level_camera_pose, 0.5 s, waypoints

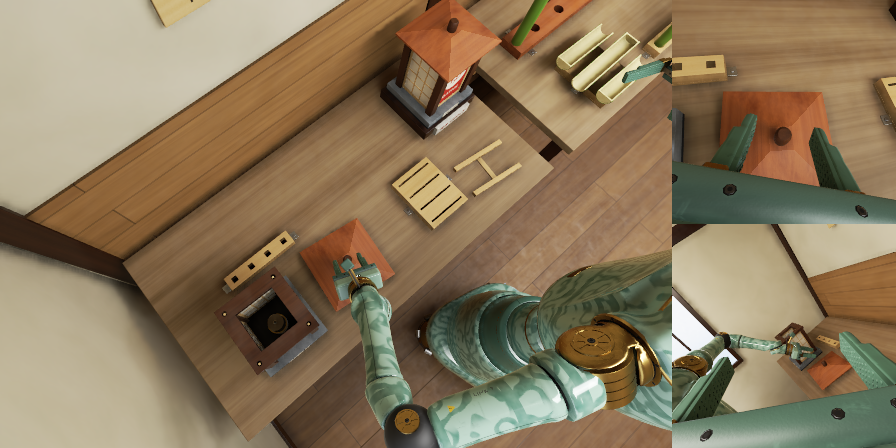R 593 648 452, -95 7 -30, -25 36 90, 110. L 38 1059 220, -22 71 67, 95 0 31, 56. Base. Camera 1215, 1 96 29, 100 -1 0
R648662363405507470475536590110 L510765305478571567595500531056 B500500500

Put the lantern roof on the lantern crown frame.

L511777305479571567596500530056
